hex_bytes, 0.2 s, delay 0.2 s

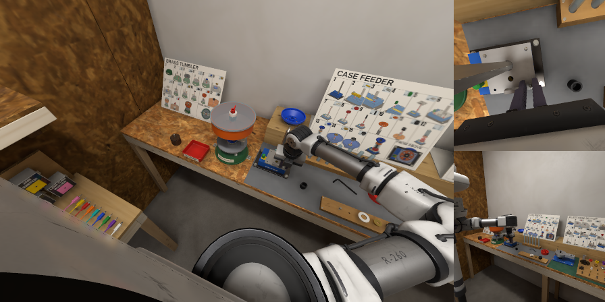R 258 607 425, 8 98 18, 92 0 -38, 13. Base. Camera 666, 0 77 64, 100 0 0

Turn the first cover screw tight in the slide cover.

8017EA80190C7F82ACE1C800800800
